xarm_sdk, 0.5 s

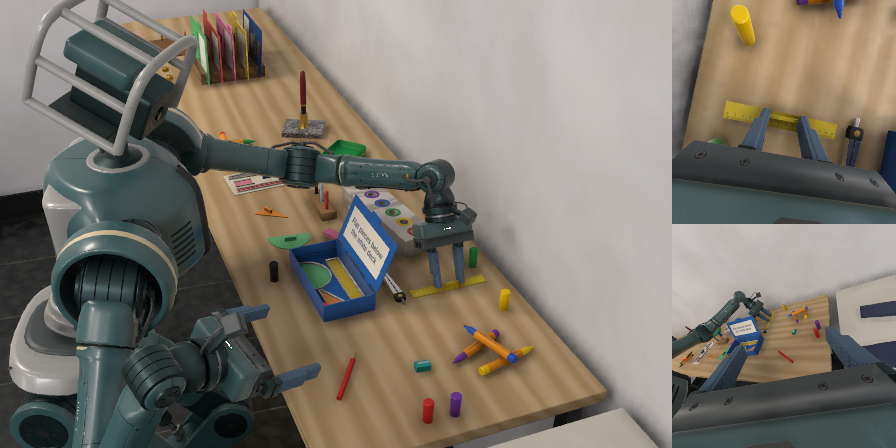R 305 -352 263, 73 62 -29, 58 -78 -23, 110. L 616 111 18, 13 -40 -91, -95 -31 0, 39. Base. Camera 343 -1237 1020, 3 84 -54, 100 -4 0
right.set_servo_cartesian([304.7, -351.8, 263.3, -142.1, -68.5, 0.6])
right.set_gripper_position(850)
left.set_servo_cartesian([616.5, 111.2, 18.3, 179.8, -25.0, -71.7])
left.set_gripper_position(300)
base.move(0.0, 0.0, 0.0)

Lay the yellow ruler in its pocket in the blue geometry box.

left.set_servo_cartesian([616.5, 111.1, 72.0, 179.9, -25.1, -71.8])
left.set_gripper_position(224)
base.move(-0.2, 0.0, 0.0)
